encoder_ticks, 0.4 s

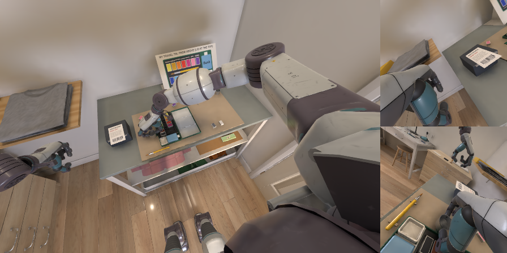R joints 83 27 -111 90 105 -33 -46, 569 64 23, -2 -2 -100, -8 100 -1, 21, tips 24 30 133, 25 86 135, 9 56 79. L joints -2 83 -20 124 32 -47 62, 482 441 112, -1 0 -100, -100 -8 1, 17, tips 24 -32 133, 26 -84 135, 8 -54 93. Torso joints 565. Camera 99 -22 733, 53 -17 -83, -31 -95 0
2997,2352,780,3070,3246,1670,1525,21,24,30,133,25,86,135,9,56,79,2021,2989,1821,3458,2413,1513,2753,17,24,-32,133,26,-84,135,8,-54,93,565

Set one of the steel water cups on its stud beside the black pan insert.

2998,2351,779,3070,3246,1670,1525,23,25,28,133,25,88,135,9,55,79,2021,2990,1821,3458,2413,1514,2753,17,24,-32,133,26,-84,135,8,-54,93,565
